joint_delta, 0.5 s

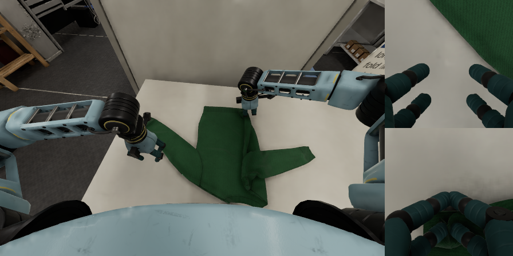R joints 98 42 -117 93 -106 80 62, 536 -280 38, 16 -36 -92, -97 9 -21, 0, tips 19 -4 131, 19 5 132, -19 8 129, -19 -8 129. L joints 76 57 -80 144 -96 95 -10, 291 149 96, 0 0 -100, -10 -99 0, 39, tips 18 28 131, 19 -28 131, -19 -28 131, -19 28 131. Torso joints 641. Base. Head 0 57. Camera 123 0 527, 54 0 -84, 0 -100 0

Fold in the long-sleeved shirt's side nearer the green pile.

R502513498505497498493500t500524484i500463472m500469479r500531479 L500499500500500500500501t500500500i500500500m500500500 B500505500
